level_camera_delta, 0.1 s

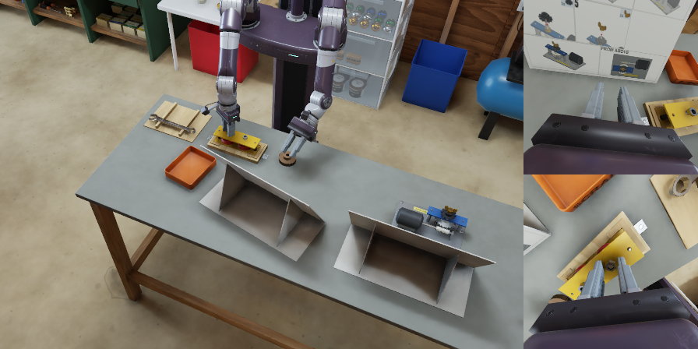R -115 1372 1402, -1 100 0, -56 0 83, 27. L 110 1333 1252, -53 56 -64, -77 0 63, 28. Base. Camera 1452, 1 76 65, 100 -1 0

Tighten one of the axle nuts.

R500500500500495500500 L500500500 B500500500
